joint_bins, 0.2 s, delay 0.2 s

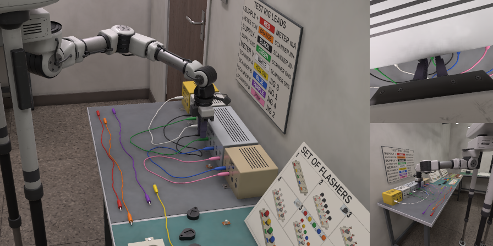R joints -24 87 100 94 -87 -80 -52, 733 -215 68, 1 -1 -100, -33 -94 1, 19. Torso joints 675. Base. Camera -253 -1430 946, 53 71 -47, 82 -58 5

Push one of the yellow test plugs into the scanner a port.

128 128 129 146 132 127 86 44 131 128 128 128
